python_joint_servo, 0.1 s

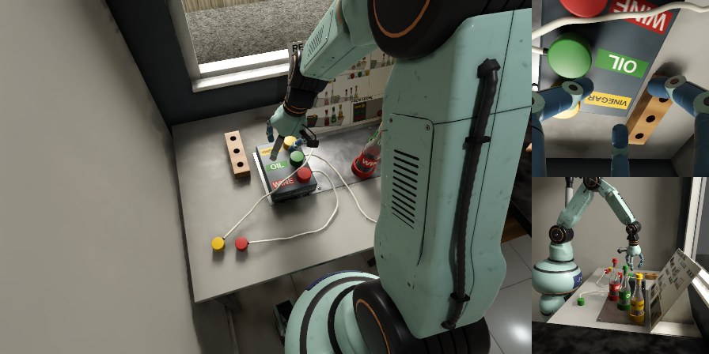R joints 3 25 113 20 38 -98, 454 26 117, 3 20 -98, 18 96 20, 58, tips 0 -37 147, 32 19 146, -32 18 146. Torso joints 311. Base. Head -17 59. Camera 35 191 698, 49 -15 -86, -29 -96 0
arm.servo_j([0.055, 0.433, 1.969, 0.345, 0.662, -1.712])
arm.gripper.move(0.058)
arm.move_thumb(0.000, -0.037, 0.147)
arm.move_index(0.032, 0.019, 0.146)
arm.move_middle(-0.032, 0.018, 0.146)
torso.move(0.311)
base.move(0.000, 0.000, 0.000)
head.move(-0.289, 1.029)

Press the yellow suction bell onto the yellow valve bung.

arm.servo_j([0.010, 0.398, 2.037, 0.330, 0.589, -1.500])
arm.gripper.move(0.059)
arm.move_index(0.033, 0.019, 0.146)
